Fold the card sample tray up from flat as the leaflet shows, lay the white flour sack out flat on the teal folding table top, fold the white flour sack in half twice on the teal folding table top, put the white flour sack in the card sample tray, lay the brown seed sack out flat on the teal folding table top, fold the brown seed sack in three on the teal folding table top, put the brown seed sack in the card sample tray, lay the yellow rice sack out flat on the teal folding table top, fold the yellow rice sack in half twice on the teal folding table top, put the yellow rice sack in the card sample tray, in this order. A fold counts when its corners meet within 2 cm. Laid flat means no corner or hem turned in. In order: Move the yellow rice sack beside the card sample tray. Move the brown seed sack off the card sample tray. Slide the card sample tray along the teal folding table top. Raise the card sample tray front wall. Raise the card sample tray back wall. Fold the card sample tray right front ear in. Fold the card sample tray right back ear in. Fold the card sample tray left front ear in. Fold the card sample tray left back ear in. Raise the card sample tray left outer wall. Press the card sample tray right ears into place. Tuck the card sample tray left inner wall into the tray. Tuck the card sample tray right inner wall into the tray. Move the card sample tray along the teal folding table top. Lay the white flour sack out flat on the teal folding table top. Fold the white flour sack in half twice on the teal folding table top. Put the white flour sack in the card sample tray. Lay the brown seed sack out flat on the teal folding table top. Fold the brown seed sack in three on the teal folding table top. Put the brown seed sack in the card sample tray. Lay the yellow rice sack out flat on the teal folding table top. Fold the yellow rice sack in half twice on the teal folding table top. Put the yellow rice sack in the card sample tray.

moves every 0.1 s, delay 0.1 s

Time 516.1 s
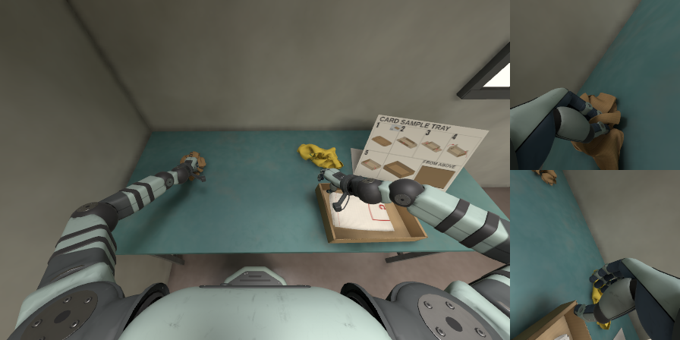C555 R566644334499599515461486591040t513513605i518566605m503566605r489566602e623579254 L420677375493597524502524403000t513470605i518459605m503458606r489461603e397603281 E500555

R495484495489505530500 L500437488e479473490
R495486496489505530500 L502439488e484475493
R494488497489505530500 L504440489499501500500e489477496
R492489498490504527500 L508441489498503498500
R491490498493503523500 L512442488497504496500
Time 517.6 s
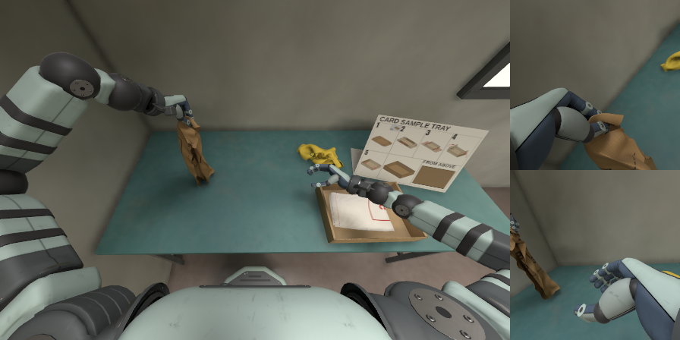C555 R549629332406535494491493599040t512513605i518566605m503566605r489566602e623584252 L447586355524597504480509402000t513469605i518459605m503458606r489461603e389556281 E500555

R488497500497502515500 L525447486494508492500e517462498
R489497500498501515500 L525448486494508492500e520464498
R489496500498501515500 L525448486495508492500e522466498
R488496500498502515500 L525448486495508492500e524468498
R488496500497502515500 L526448485494509492500e528469499
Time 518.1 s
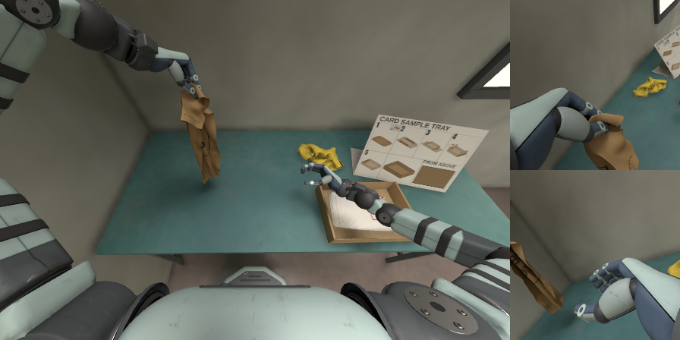C555 R543626333400507495495496600040t512513605i518566605m503566605r489566602e620591256 L461557348538592489466503406000t513469605i518460605m503458606r489461603e399535279 E500555

R488496500497502515500 L526448485494509492500e532469498
R488497500498502515500 L525448486495508492500
R489497499498501514500 L523453486495507493500
R493497499498501509500 L515470490497505495500
R497499499
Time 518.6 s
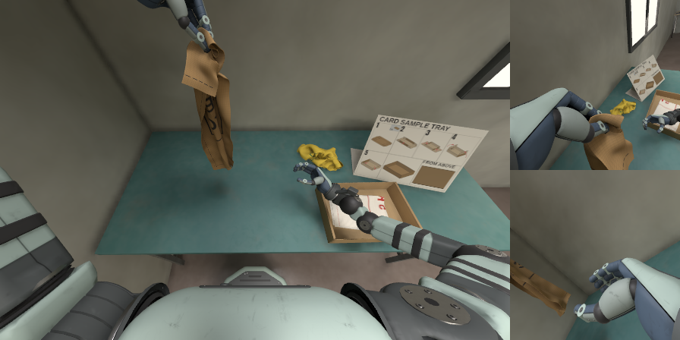C555 R536624333402479499499500600040t512513605i518566605m503566605r489566602e615602259 L476529341549583474452500412000t513469605i518460605m503458606r489461603e416519278 E500555

R498499499500500501500
hold
hold
R499500499
L500499498
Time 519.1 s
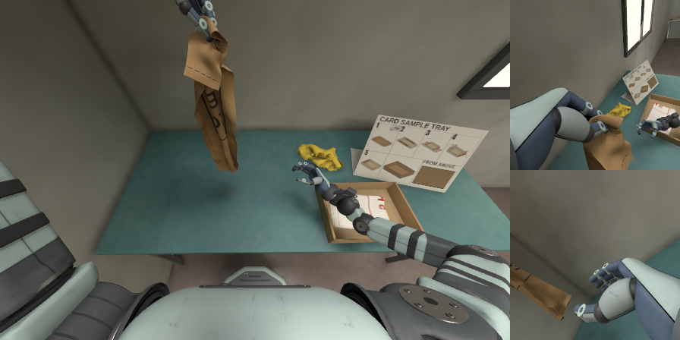C555 R536624333403475499499501600040t512513605i518566605m503566605r489566602e615603259 L477526340550582472451500413000t513469605i518460605m503458606r489461603e418518278 E500555

hold
hold
B498500500
B488499500
B473497501
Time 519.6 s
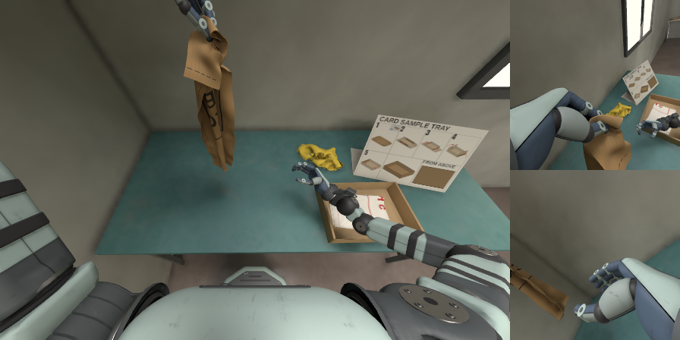C555 R536624333403475499499501600040t512513605i518566605m503566605r489566602e614603259 L477526340550582472451500413000t513469605i518460605m503458606r489461603e418518277 E500555

B459496501
B452495502
B450495502
B456495501
B469497500
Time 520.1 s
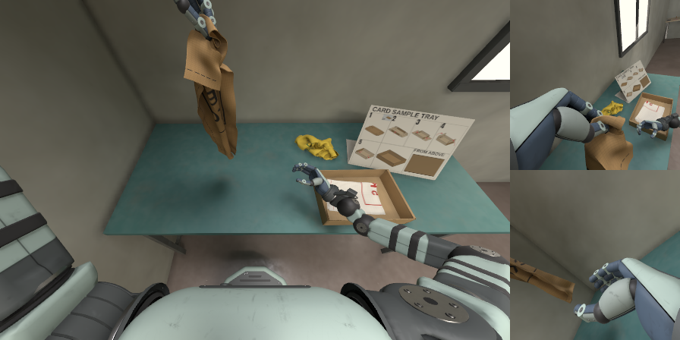C555 R536623333403475499499500600040t512513605i518566605m503566605r489566602e615603260 L477525339550582473451501413000t513469605i518460605m503458606r489461603e417518278 E500555

B485499500
L498503509499500500500
hold
hold
hold
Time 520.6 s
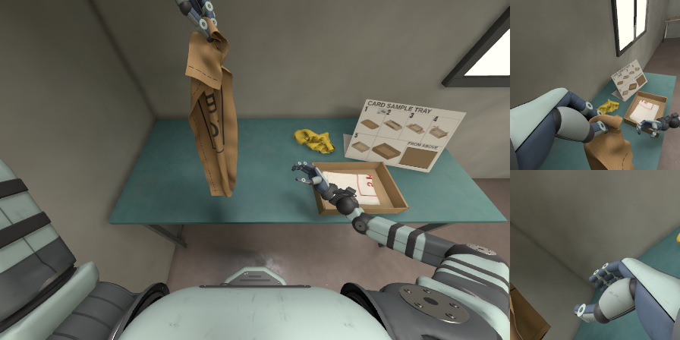C555 R535624334403475499499501600040t512513605i518566605m503566605r489566602e614603259 L477527341550582472451500413000t513469605i518460605m503458606r489461603e419518278 E500555

hold
L500498494
hold
hold
hold
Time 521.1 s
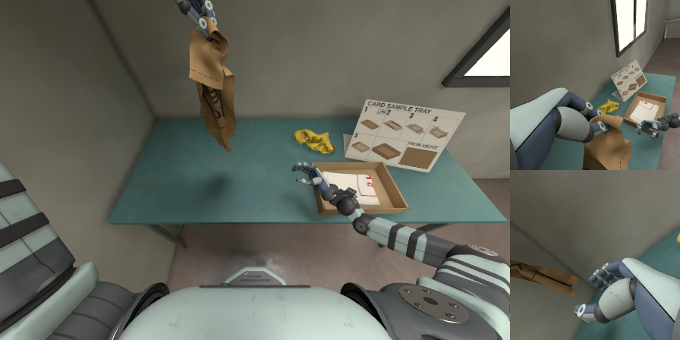C555 R536624333403475499499500600040t512513605i518566605m503566605r489566602e614603260 L477526340550582472451500413000t513469605i518460605m503458606r489461603e418518278 E500555

hold
hold
hold
hold
hold
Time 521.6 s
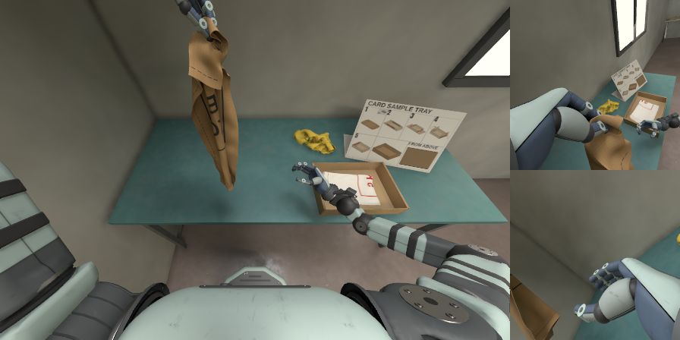C555 R536624333403475499499500600040t512513605i518566605m503566605r489566602e614603259 L477526340550582472451500413000t513469605i518460605m503458606r489461603e418518278 E500555

hold
hold
hold
hold
hold
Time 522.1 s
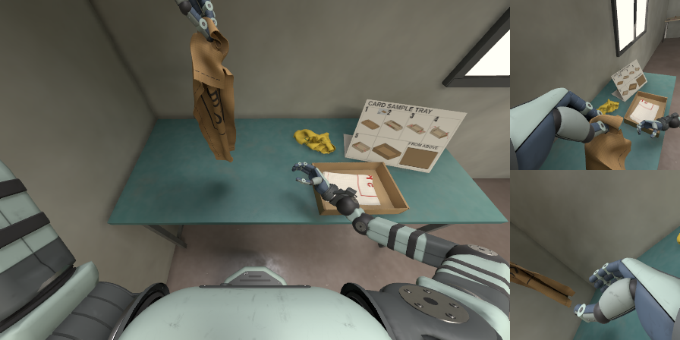C555 R536624333403475499499500600040t512513605i518566605m503566605r489566602e614603259 L477526340550582472451500413000t513469605i518460605m503458606r489461603e418518278 E500555

hold
hold
hold
hold
hold
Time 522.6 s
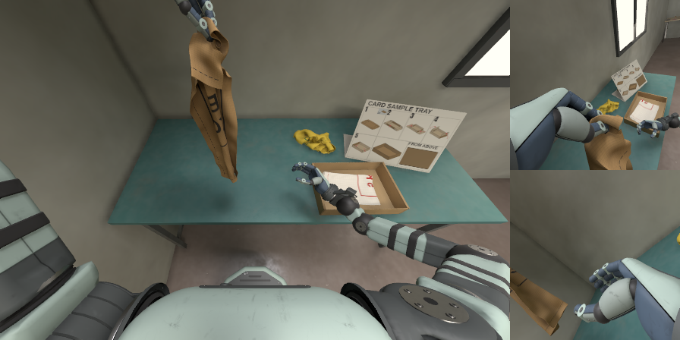C555 R536624333403475499499500600040t512513605i518566605m503566605r489566602e614603259 L477526340550582472451500413000t513469605i518460605m503458606r489461603e418518278 E500555

hold
hold
hold
hold
hold
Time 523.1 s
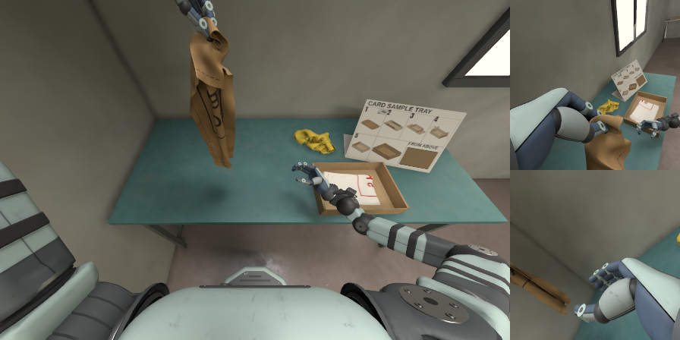C555 R536624333403475499499500600040t512513605i518566605m503566605r489566602e614603259 L477526340550582472451500413000t513469605i518460605m503458606r489461603e418518278 E500555

hold
hold
hold
hold
hold
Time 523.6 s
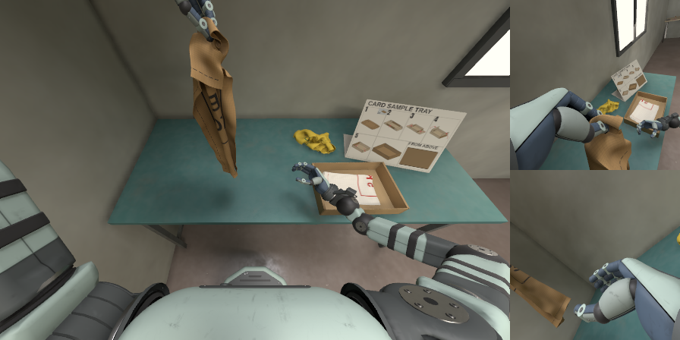C555 R536624333403475499499500600040t512513605i518566605m503566605r489566602e614603259 L477526340550582472451500413000t513469605i518460605m503458606r489461603e418518278 E500555

hold
hold
hold
hold
hold
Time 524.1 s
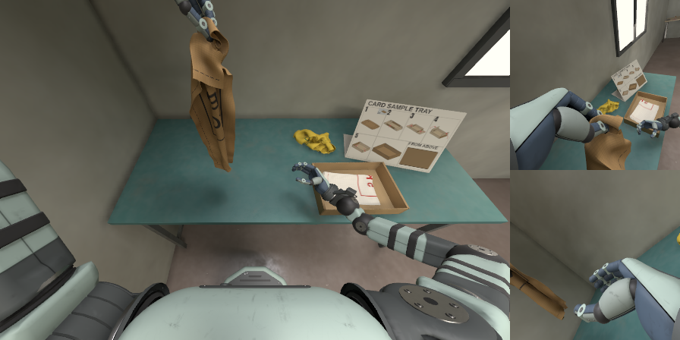C555 R536624333403475499499500600040t512513605i518566605m503566605r489566602e614603259 L477526340550582472451500413000t513469605i518460605m503458606r489461603e418518278 E500555

hold
hold
hold
hold
hold
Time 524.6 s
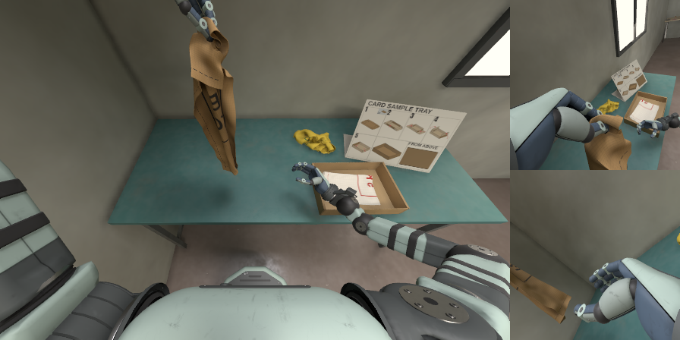C555 R536624333403475499499500600040t512513605i518566605m503566605r489566602e614603259 L477526340550582472451500413000t513469605i518460605m503458606r489461603e418518278 E500555

hold
hold
hold
hold
hold
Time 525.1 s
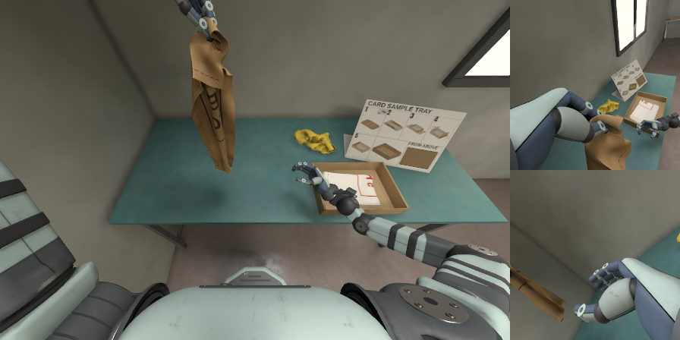C555 R536624333403475499499500600040t512513605i518566605m503566605r489566602e614603259 L477526340550582472451500413000t513469605i518460605m503458606r489461603e418518278 E500555

hold
hold
hold
hold
hold
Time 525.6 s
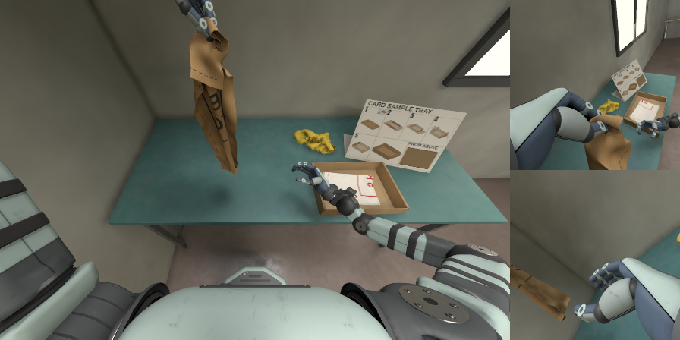C555 R536624333403475499499500600040t512513605i518566605m503566605r489566602e614603259 L477526340550582472451500413000t513469605i518460605m503458606r489461603e418518278 E500555

hold
hold
hold
hold
hold
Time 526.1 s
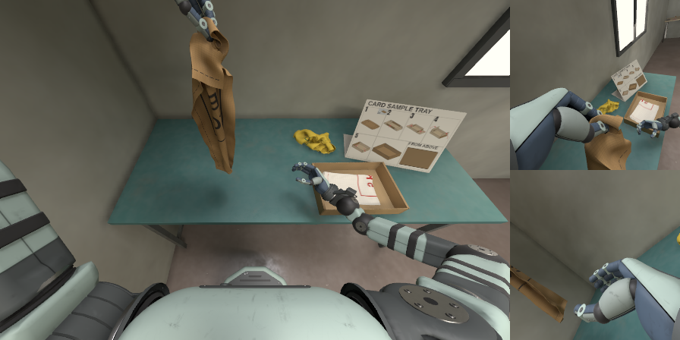C555 R536624333403475499499500600040t512513605i518566605m503566605r489566602e614603259 L477526340550582472451500413000t513469605i518460605m503458606r489461603e418518278 E500555

hold
hold
hold
hold
hold
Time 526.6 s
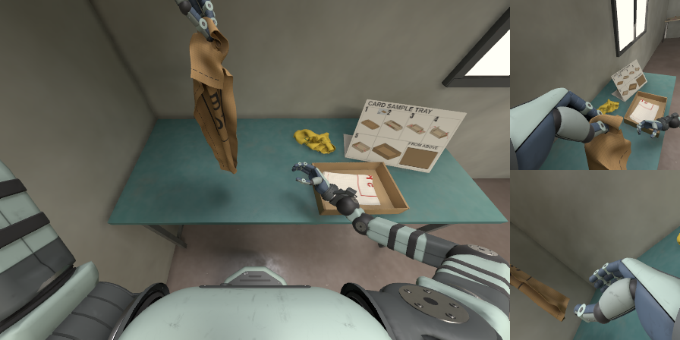C555 R536624333403475499499500600040t512513605i518566605m503566605r489566602e614603259 L477526340550582472451500413000t513469605i518460605m503458606r489461603e418518278 E500555

hold
hold
hold
hold
hold
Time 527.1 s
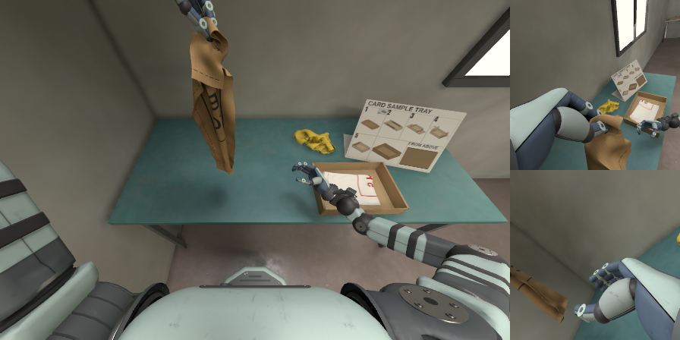C555 R536624333403475499499500600040t512513605i518566605m503566605r489566602e614603259 L477526340550582472451500413000t513469605i518460605m503458606r489461603e418518278 E500555

hold
hold
hold
hold
hold
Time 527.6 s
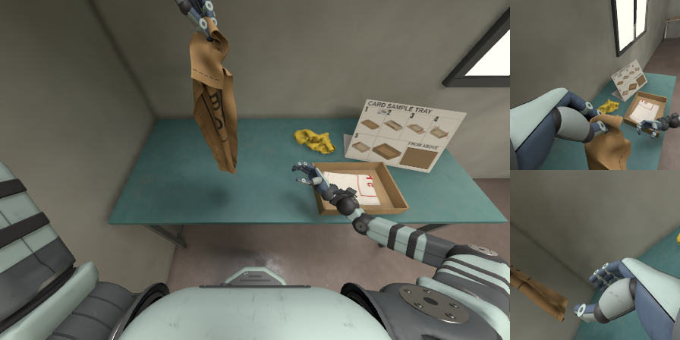C555 R536624333403475499499500600040t512513605i518566605m503566605r489566602e614603259 L477526340550582472451500413000t513469605i518460605m503458606r489461603e418518278 E500555

hold
hold
hold
hold
hold
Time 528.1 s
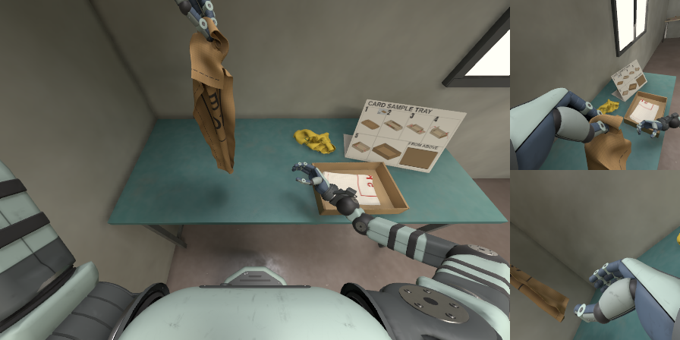C555 R536624333403475499499500600040t512513605i518566605m503566605r489566602e614603259 L477526340550582472451500413000t513469605i518460605m503458606r489461603e418518278 E500555

hold
hold
hold
hold
hold
